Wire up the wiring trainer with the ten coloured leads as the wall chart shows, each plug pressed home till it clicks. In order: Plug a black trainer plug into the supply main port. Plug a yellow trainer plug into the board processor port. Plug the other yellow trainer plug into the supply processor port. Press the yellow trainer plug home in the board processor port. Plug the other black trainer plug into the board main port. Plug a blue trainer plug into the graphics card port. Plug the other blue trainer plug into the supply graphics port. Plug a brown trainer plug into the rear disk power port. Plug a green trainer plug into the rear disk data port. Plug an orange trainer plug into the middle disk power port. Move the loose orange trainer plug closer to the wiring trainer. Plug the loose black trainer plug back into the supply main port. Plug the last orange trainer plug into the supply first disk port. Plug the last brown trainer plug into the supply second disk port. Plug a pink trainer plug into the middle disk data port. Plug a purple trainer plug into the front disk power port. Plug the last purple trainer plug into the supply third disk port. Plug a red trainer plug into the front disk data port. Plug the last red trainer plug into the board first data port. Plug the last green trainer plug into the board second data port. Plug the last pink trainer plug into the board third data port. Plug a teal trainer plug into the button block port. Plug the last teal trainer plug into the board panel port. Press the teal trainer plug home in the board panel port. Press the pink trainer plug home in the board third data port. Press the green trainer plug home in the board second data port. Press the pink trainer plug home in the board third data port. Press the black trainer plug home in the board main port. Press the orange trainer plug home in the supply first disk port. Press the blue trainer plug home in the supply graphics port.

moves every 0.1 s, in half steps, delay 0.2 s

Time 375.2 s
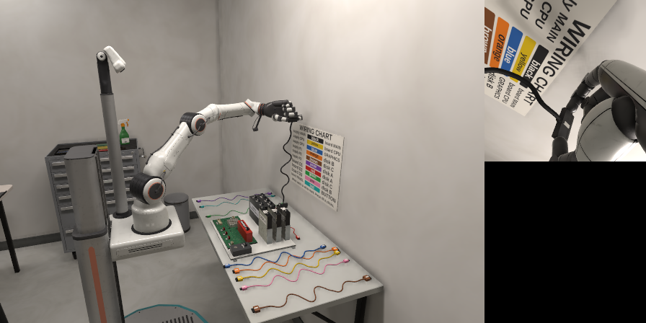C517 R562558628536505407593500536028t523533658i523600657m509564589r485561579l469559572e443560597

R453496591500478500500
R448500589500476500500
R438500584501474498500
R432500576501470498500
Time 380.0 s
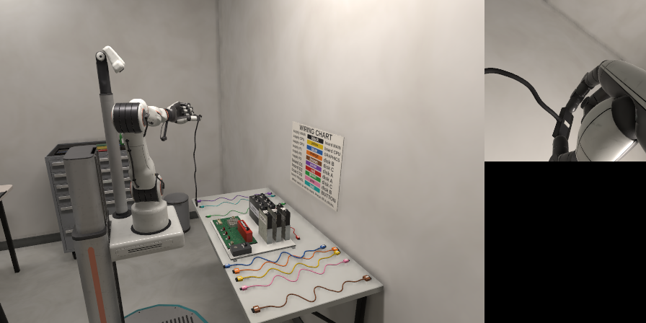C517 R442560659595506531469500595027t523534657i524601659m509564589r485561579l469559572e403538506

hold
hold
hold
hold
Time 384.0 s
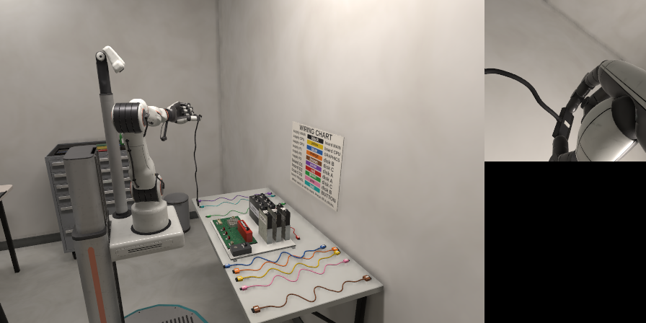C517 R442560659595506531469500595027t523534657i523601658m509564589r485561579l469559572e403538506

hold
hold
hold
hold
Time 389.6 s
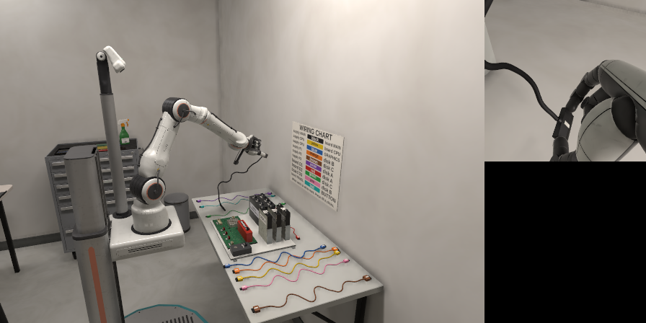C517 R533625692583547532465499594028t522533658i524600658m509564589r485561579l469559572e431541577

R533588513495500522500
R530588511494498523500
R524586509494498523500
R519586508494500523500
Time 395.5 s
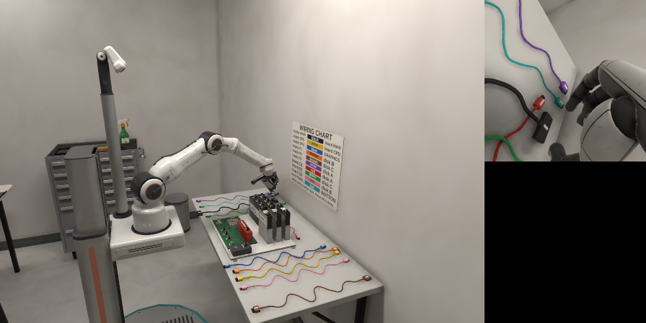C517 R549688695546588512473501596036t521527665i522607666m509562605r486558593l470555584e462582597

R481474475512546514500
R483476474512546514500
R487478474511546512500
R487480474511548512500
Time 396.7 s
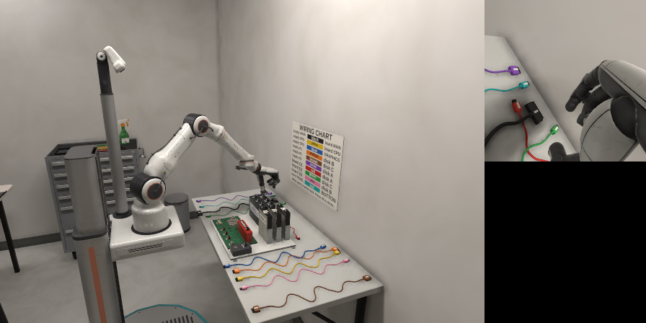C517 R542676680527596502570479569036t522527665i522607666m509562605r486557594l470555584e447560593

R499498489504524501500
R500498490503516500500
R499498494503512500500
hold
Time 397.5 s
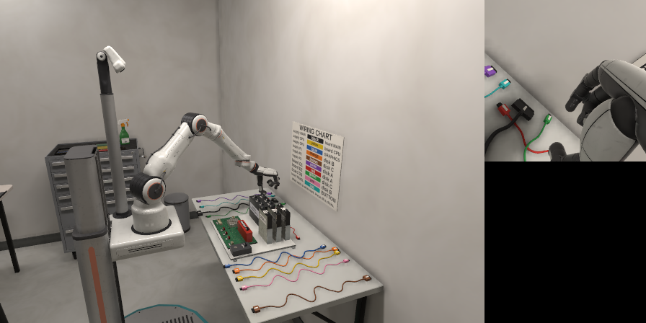C517 R542676677525597502585477547036t522527665i522607666m509562605r486557594l470555584e444559594

B500529499
B500543498
B500552498
B500556499
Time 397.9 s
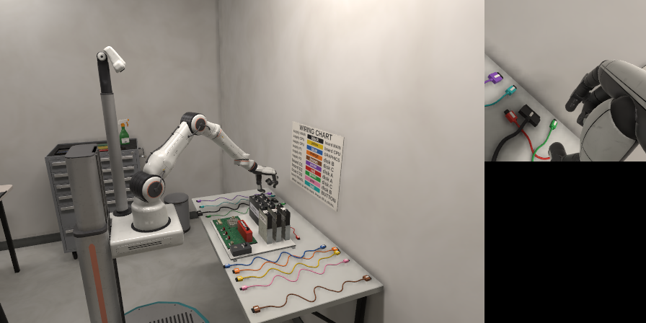C517 R540676684525597502585477547036t522527665i522607666m509562605r486557594l470555584e443559600

B500554499
B501546499
B500533499
B500518499
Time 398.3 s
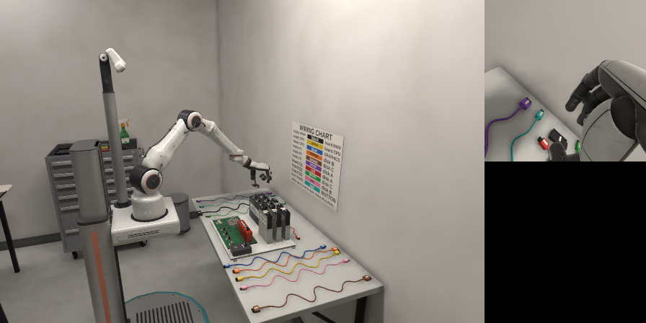C517 R532676706525597502586477546036t522527665i522607666m509562605r486557594l470555584e435559621

hold
hold
hold
hold
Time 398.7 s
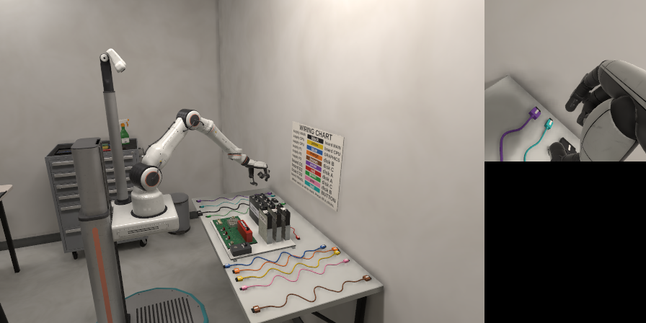C517 R530676712525597501586477546036t522527665i522607666m509562605r486557594l470555584e432559630

hold
hold
hold
R499498494503508500500
R502498491507518501500
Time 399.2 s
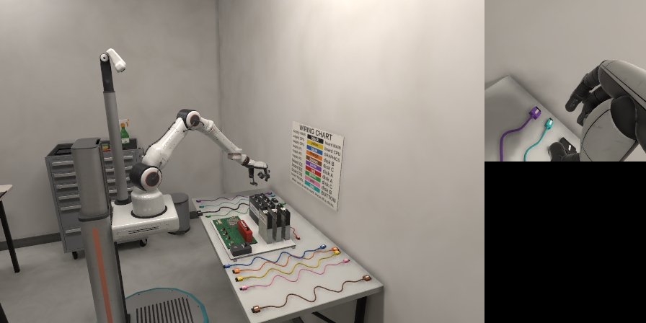C517 R530676712525597502586477546036t522527665i522607666m509562605r486557594l470555584e432559630

R503498487509528502500
R504498485512534502500
R505500484514540501500
R508502483514544501500
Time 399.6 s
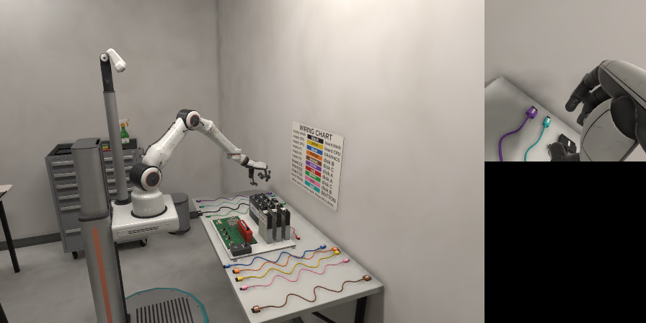C517 R530676711525597503590476537036t522527665i522607666m509562605r486557594l470555584e431559631

R510502485514546501500
R510506487514548498500
R513508487515548497500
R513510487515546497500
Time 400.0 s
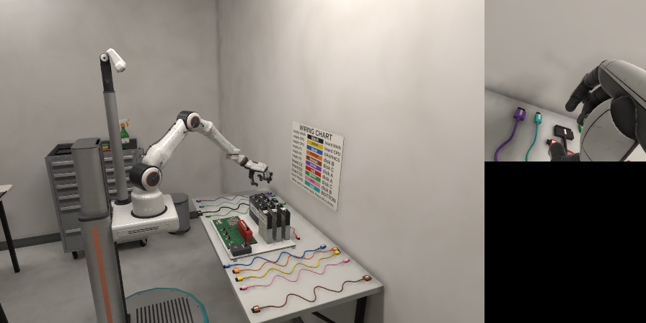C517 R532676708524597506597476501036t522527665i522607666m509562605r486557594l470555584e431562634

R514510488517544498500
R513512490517544498500
R516514490515546497500
R515516491515546497500
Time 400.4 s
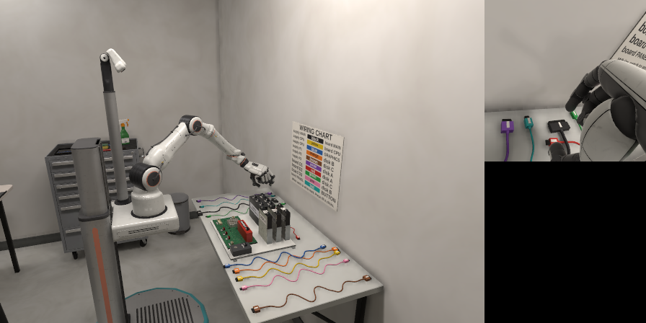C517 R535679706528596509592476469036t522527665i522607666m509562605r486557594l470555584e433569639

R516518492518544497500
R516518492519544495500
R518520494519544495500
R517520495519542495500
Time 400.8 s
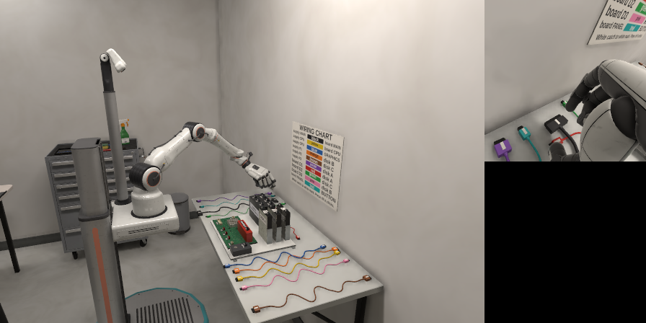C517 R539682705533594512573482434036t522527665i522607666m509562605r486557594l470555584e436579644

R514520496518538497500
R511520496515534497500
R508518496512526497500
R505516497510518497500
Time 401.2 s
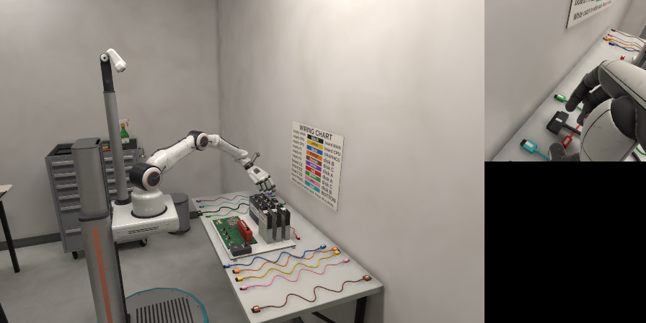C517 R544687704540591514548492413036t522527665i522607666m509562605r486557594l470555584e439592648

R502510497508512499500
R500506497506508499500
R501500498
hold
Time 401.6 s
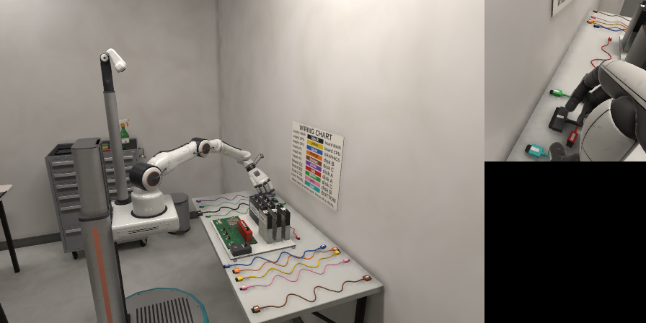C517 R545691704544589514533499406036t522527665i522607666m509562605r486557594l470555584e441601649

hold
hold
R505500484
R514504470500498500500
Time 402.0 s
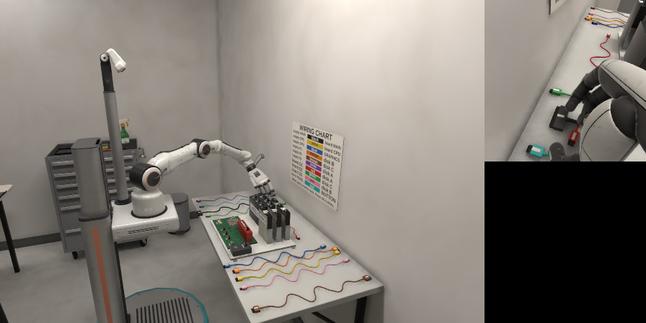C517 R545691704544589514531500405036t522527665i522607666m509562605r486557594l470555584e441602649

R518514461500496500500
R517520462500496500500
R512524472
R506526482
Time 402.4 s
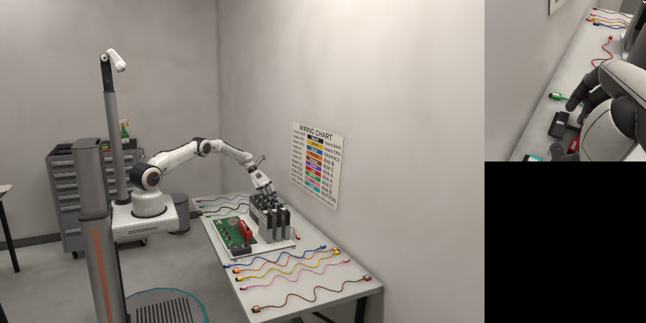C517 R548693699544589515533499406036t522527665i522607666m509562605r486557594l470555584e443599647

R502522491
R501514496
R500506497
R497504498t500499500
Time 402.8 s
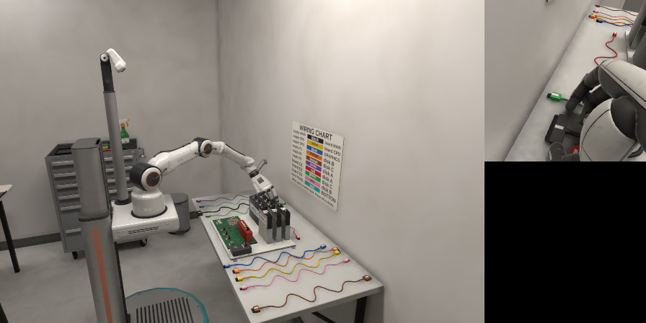C517 R550699695544589515534499406036t522527665i522607666m509562605r486557594l470555584e445600646

R498504496
hold
hold
Rt499498501
Rt498498501i499500500
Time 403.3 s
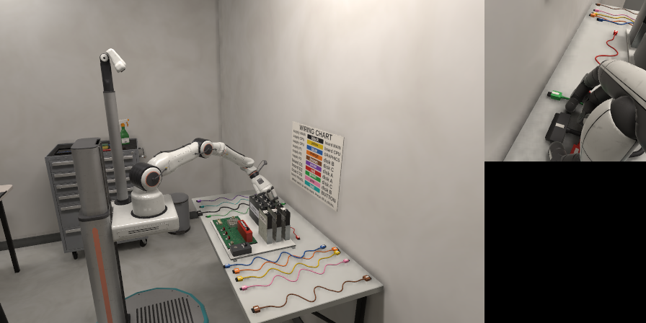C517 R550700695544589516534500406036t522527664i522607666m509562605r486557594l470555584e445600646

R498500499
R498496499500500500500
hold
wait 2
R497496498
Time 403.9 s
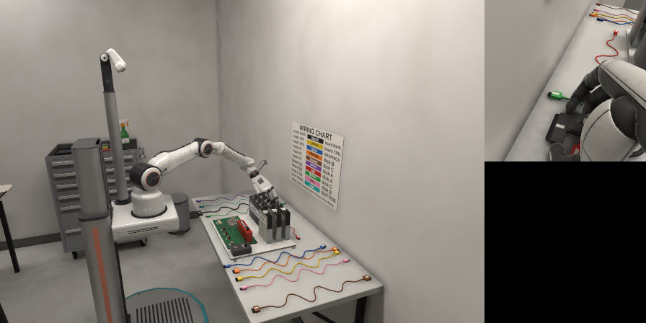C517 R550699696544589516534500406037t521526665i521607666m509562605r486557594l470555584e445600646

R497492498
R498486499
R495480506t501500500
R489476514500502500500
R485476519500504500500t501501500
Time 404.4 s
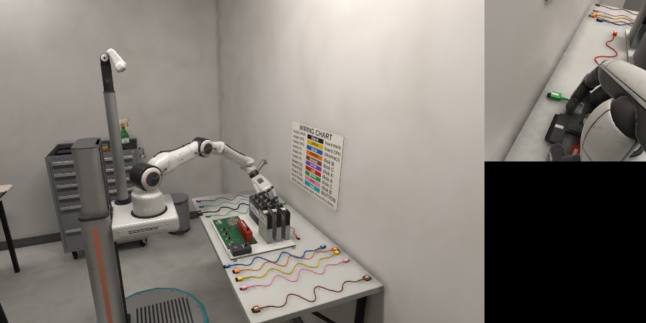C517 R550698696544589516534500406037t521525665i521607666m509562605r486557594l470555584e445599646

R485478519
R489482514498502499500
R493484509
R493492505500502500500
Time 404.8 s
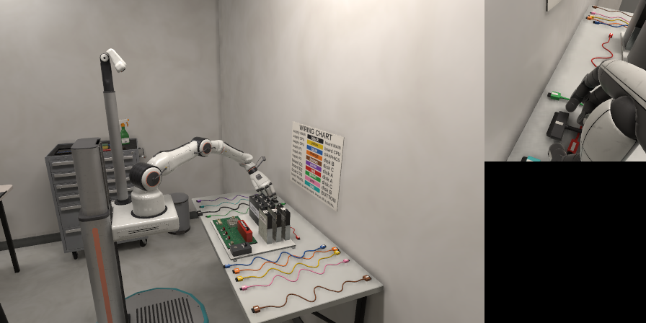C517 R547694700544589515532500405037t522526665i521607666m509562605r486557594l470555584e443599647

R497496500
hold
hold
R506500487500498500500
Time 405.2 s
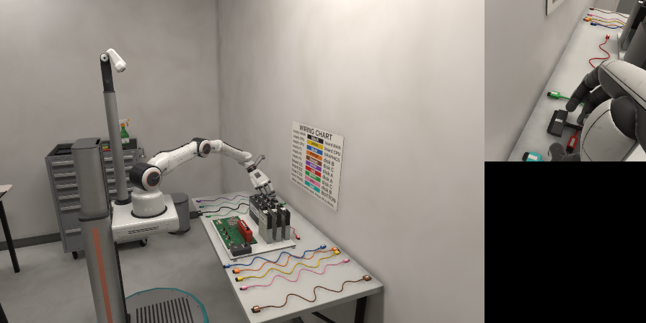C517 R546692701544589514531499405036t522527665i521607666m509562605r486557594l470555584e442600648

R514506476
R516514470502496501500
R513522474
R506524482501498498500
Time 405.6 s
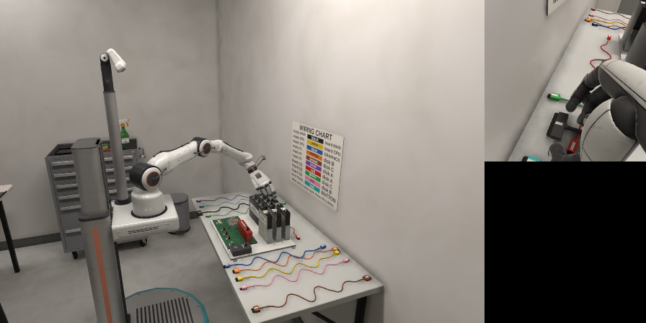C517 R547693700544589514532499405036t522527665i521607666m509562605r486557594l470555584e443599647

R502524491
R501516496
R501510496
R500506497
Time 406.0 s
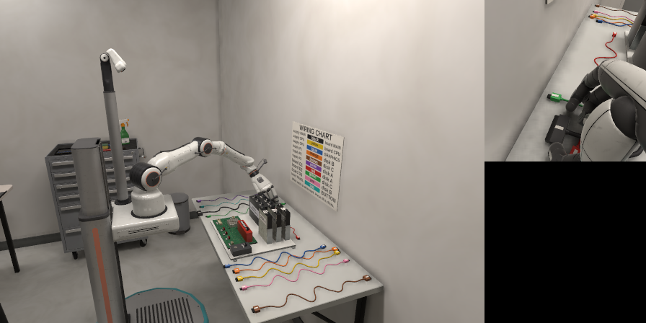C517 R550698696544589515534500406036t522527665i521607666m509562605r486557594l470555584e445599646

R498506496
R498506496t499499500
hold
hold
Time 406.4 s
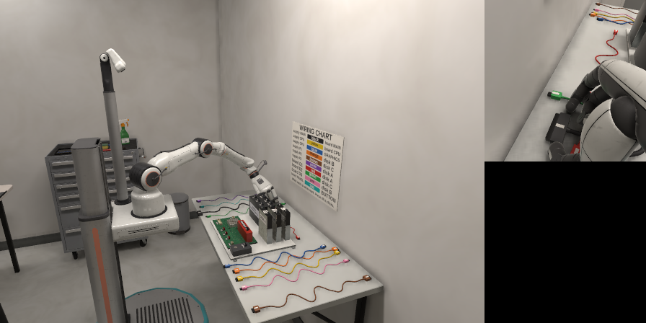C517 R550700696544588516534500406036t522527665i521607666m509562605r486557594l470555584e445600646

R500500497
R500496497500500500500t498499500
R500494497
R499496494500502500500
R499500494499504502500
R500506497t501501500
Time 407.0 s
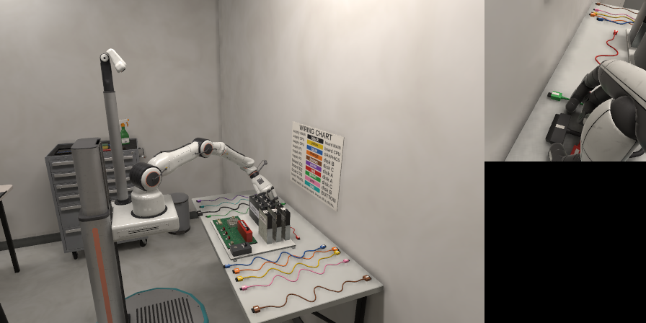C517 R551699695544588516533500406037t521526665i521607666m509562605r486557594l470555584e445600646

R498508499
R498512496
hold
Rt500499501
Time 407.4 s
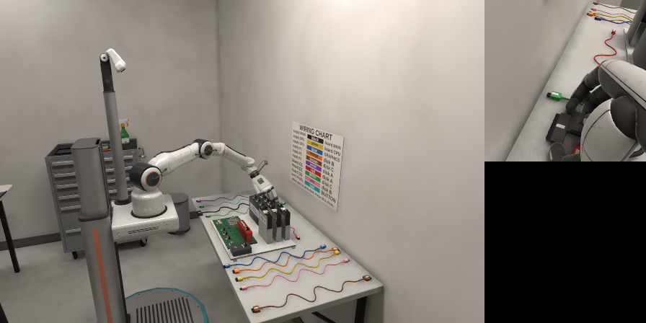C517 R551700695544589515532500405036t521527664i521607666m509562605r486557594l470555584e445602646

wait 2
R497496495500504500500t499495507i501504507
R494482495498508499500t498497507i500504508
R495480496498508499500t498500505i500505507
R497486498t500503501i500500502
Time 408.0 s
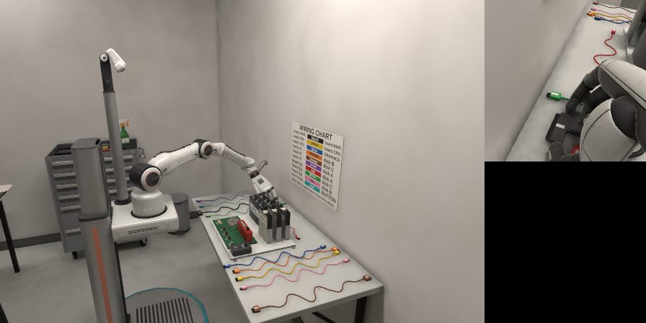C517 R551699695544589515531500405037t522526666i521607668m509562605r486557594l470555584e445601646

R498494496t501501500i500499499
R500500497
R498506499t500497500
R498508499
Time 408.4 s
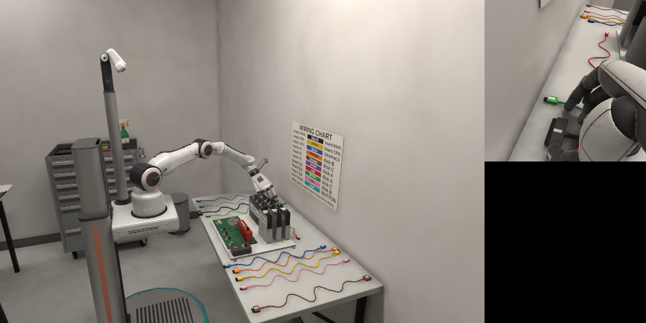C517 R550697695545589512528499404039t521526671i521611674m509562605r486557594l470555584e445601646

R498506499
R500506497
R500508497t499498501
R498510496
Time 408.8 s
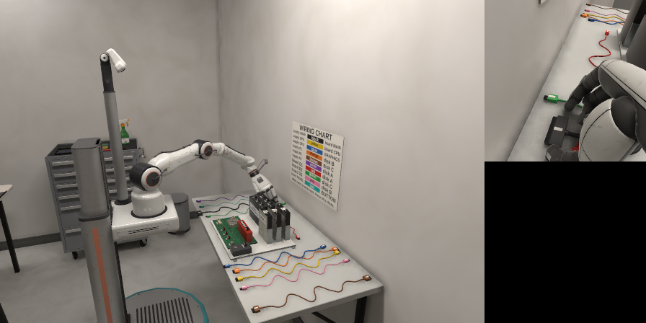C517 R550698695545588513528500404040t522524671i521610673m509562605r486557594l470555584e445603646

hold
Rt499497501
R498510496499500502500t498497501
Ri499499499
Rt497496500
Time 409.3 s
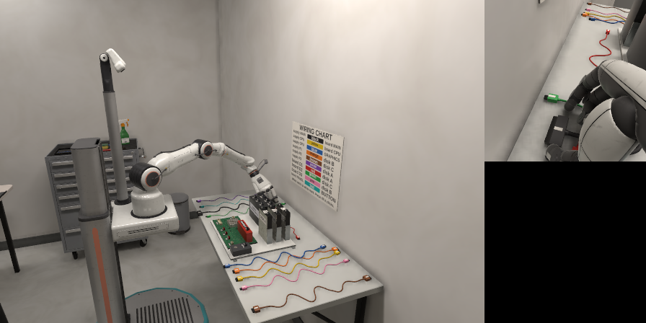C517 R550698695545588513528500404040t522525671i522610673m509562605r486557594l470555584e445602646

Rt496496500
R498504499498498499500
R497498500500494500500t497497500
R496496499500494500500
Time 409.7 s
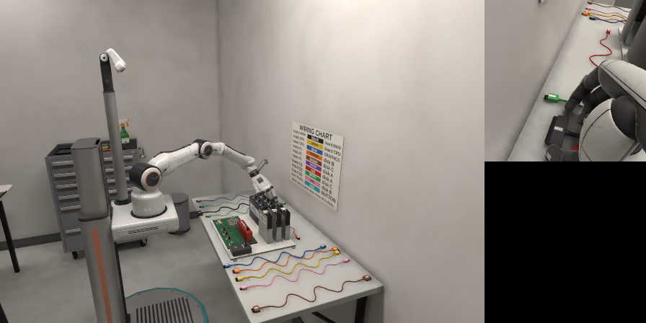C517 R550698695545588514528501404040t522525671i521609672m509562605r486557594l470555584e445602646

R495498496t498499500i501501501
R497500498t499501500
Rt499502499
Rt499502499
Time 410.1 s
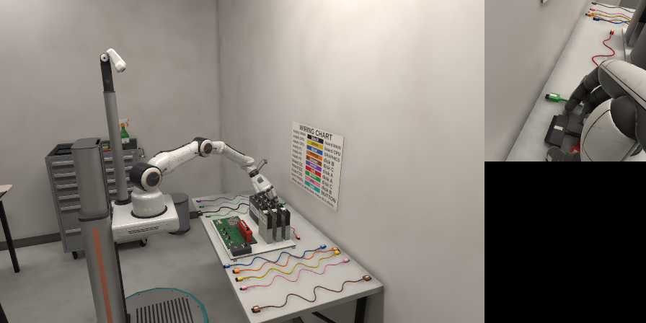C517 R550698695544588515531501405042t520522671i521610672m509562605r486557594l470555584e445599646

hold
Rt500502500i499499498
R503508500t502504494i500495491
R510520500t501504491i500495491
R510522500t501503491i501496491
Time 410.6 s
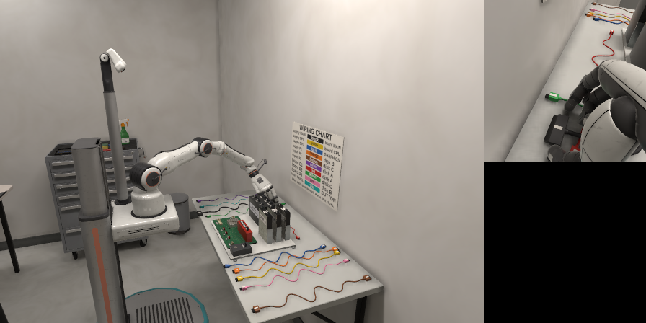C517 R550698695544588515531501405040t520524670i521610672m509562605r486557594l470555584e445599646

R505514497t500503492i501496492
R501508496t501504493i502496494
Rt500503496i501496496
Rt499504502i500495500m500500499r500500499
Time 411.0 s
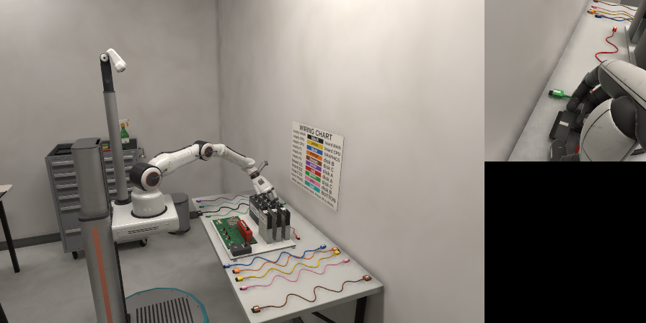C517 R551701696544588515531501405031t523530659i522603660m509562605r486557594l470555584e445604646

Rt500512501i502487498m500500496r500500496l501501497
Rt501522497i503479494m500499495l501501496
Rt502523495i504479493m500500495r500500496
Rt502523492i503479491m500500495r500500496l501501496
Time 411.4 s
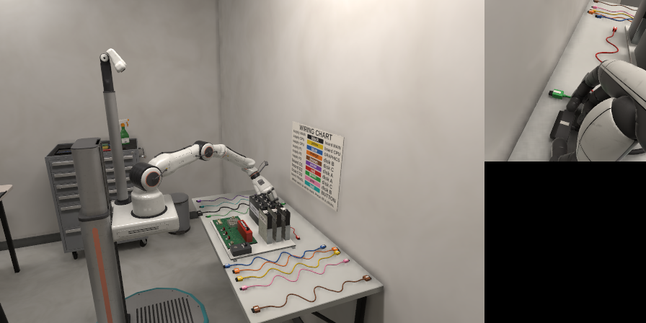C517 R552701696545588515531501405028t523532659i523600658m509562603r486557591l470556582e445604646

Rm500500496r500501496
Rm500500496r500501496l501501497
Rm500500496r500501496l500501497
R498498496m500500496r500501496l500501497
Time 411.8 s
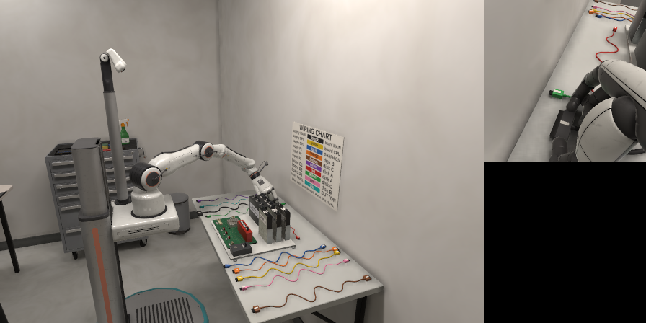C517 R552702696544588515531501405027t523533658i523600658m509561597r486558586l470557578e445604646

R498490496502502501500m500500496r500501496l500501497
R499480494504504501500
R502466491509510502500m500502498r499502498l500501498
R503454487515516504500
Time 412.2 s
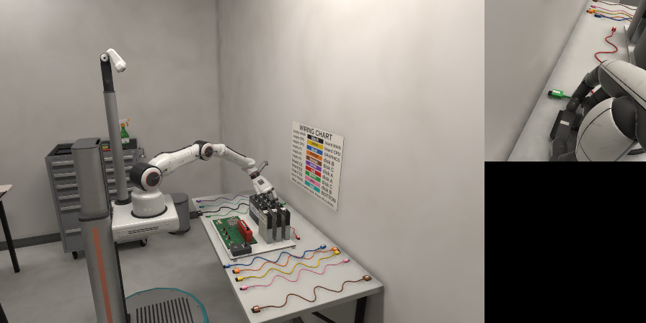C517 R551701696544588516530502405027t523533658i523600658m509561591r486559582l470558574e445604646

R505438478522524507500
R506430469527530511500m500501499r500501499
R507428462531534512500
R505434458531534512500
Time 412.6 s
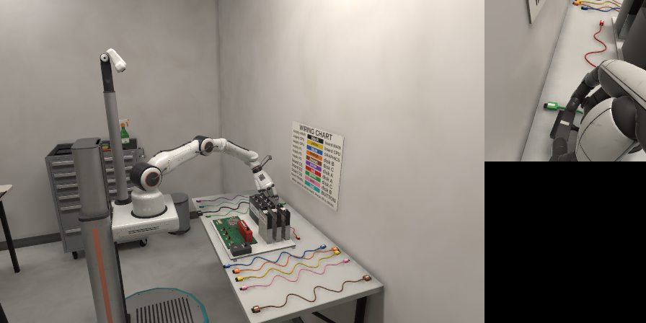C517 R552692693544588520519512403028t523533658i523600658m509563590r485560580l469559573e446596643

R503438454531536512500
R503442454531536512500
R500444454531536512500
R500448454533536513500
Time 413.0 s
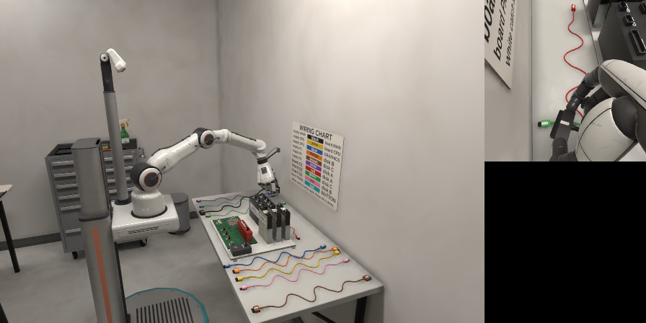C517 R554677685543585530489538408028t523533658i523600658m509564589r486561580l469559572e449584634

R498452455533534513500
R495456455533534513500
R492458455531536512500
R492462455531536512500
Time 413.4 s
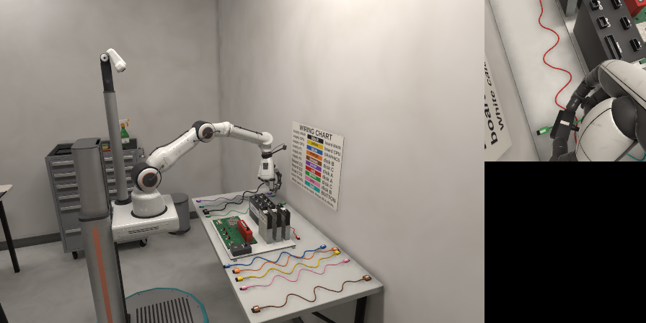C517 R554666676546581538462556426028t522533658i523600658m509564589r486561580l469559572e450573624

R490466458533536513500
R488468460534536512500
R487472459534536512500
R484476462531534512500
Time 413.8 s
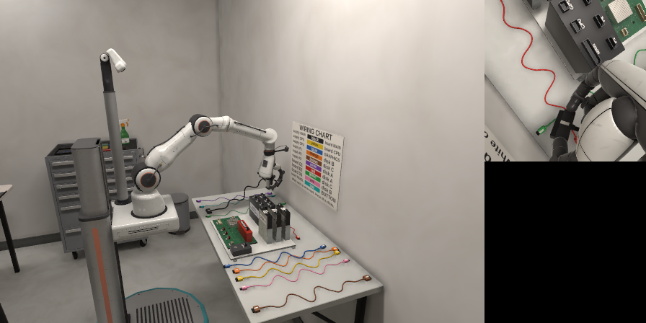C517 R553659668550576543443565451028t522533658i523600658m509564589r486561580l469559572e449564614

R481478462533534513500
R480480464534534512500t503522492i503480492
R480482464533534511500
R478486467533534511500
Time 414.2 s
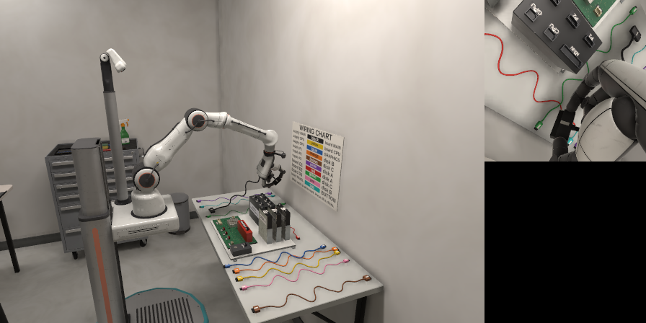C517 R550653660557568546427567490028t522533658i523600658m509564589r486561580l469559572e445555604

R475490467534536512500
R474494469534536512500
R472496470533534511500
R470498474533534511500
